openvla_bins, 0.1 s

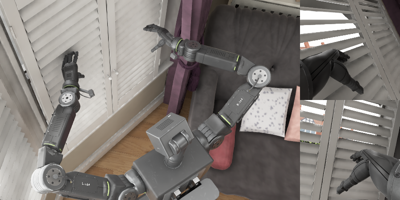R -2 -263 1772, -81 15 57, -31 -93 -18, 81, tips 13 -10 103, 18 89 104, 3 90 105, -11 90 102, -24 88 86. L -286 -141 1642, 14 -35 93, 25 92 31, 81, tips 13 11 103, 18 -89 104, 3 -90 105, -8 -90 102, -24 -88 86. Camera 2893, 6 -45 -89

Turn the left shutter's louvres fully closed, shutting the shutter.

128 128 128 128 128 128 255 128 128 128 128 128 128 128 128 128 128 128 128 128 128 128 127 127 129 128 128 128 255 128 128 128 128 128 128 128 128 128 128 128 128 128 128 128
